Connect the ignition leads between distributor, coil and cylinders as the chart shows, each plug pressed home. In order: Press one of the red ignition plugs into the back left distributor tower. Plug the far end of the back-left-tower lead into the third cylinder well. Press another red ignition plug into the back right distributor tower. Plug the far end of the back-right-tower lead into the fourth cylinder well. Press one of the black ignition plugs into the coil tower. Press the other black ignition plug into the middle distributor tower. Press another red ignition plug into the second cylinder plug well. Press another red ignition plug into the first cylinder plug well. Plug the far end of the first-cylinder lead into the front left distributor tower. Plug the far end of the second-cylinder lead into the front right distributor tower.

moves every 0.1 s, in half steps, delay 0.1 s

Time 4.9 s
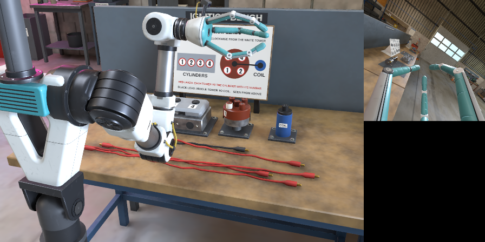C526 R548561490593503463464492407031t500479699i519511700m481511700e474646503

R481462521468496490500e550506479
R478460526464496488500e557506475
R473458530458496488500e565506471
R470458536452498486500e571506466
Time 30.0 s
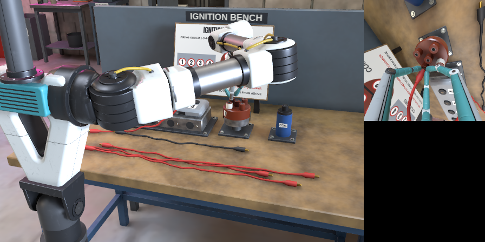C526 R542642590498591542406512469009t500485699i509504699m500508698e551570468

R496476501t500524489i472488485
R494478502503500500500t500521491m521479485
Rt500493503i503510504m491496504e499492498
Rt500503500i492504500m500491499
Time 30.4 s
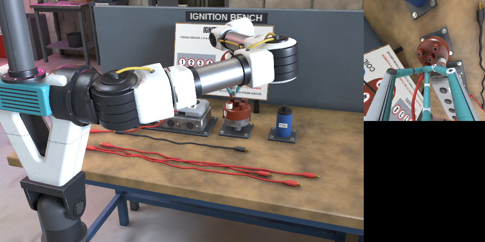C526 R542639590498591542406512470004t500491697i505495695m508505695e551569468

Rt500514495i480496493m513484491
Rt500500501i502509503m492495502
Rt500504499i493504499m501491498
Rt500503499i496503500m500494499
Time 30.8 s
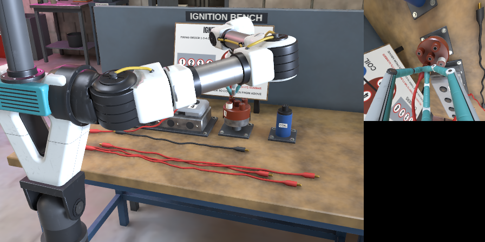C526 R542639590498591542405512470005t500489698i505495697m506506697e551568468

Rt500498500i502507501m492499501
R496498501t500492501i511512502m481505502
Rt500491501i513514503m478507502
Ri510510502m478506502
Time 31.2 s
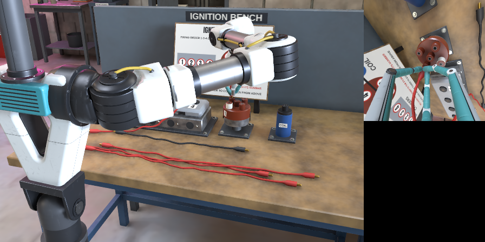C526 R542639590498591542405512470008t500486699i509500698m501509698e551568468

Rt500497500m484501501
Rm496498500
Rm501497500
R497496497m504499500
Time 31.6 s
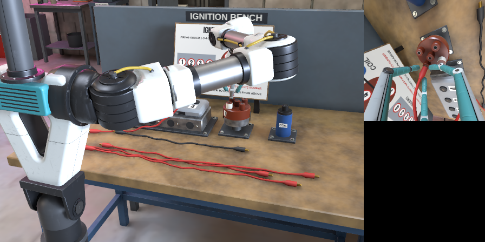C526 R542639591498591542406512470032t500479700i518510700m477512700e551568468

R497494497
R498490494m501500500
R496486493
R496484493
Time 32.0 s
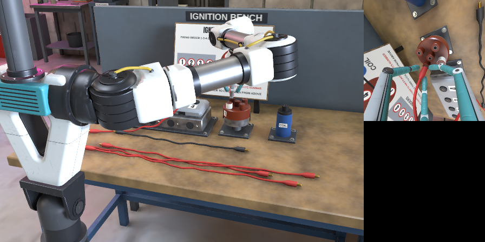C526 R542638590498591542405512470030t500479700i518510700m481511700e551568468

R496484493
hold
R497490497
hold
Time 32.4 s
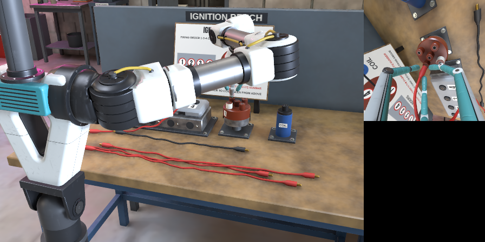C526 R542636589498591542405512470030t500479700i518510700m481511700e551568467

hold
hold
R496496501493500498500
R495494504486500496500
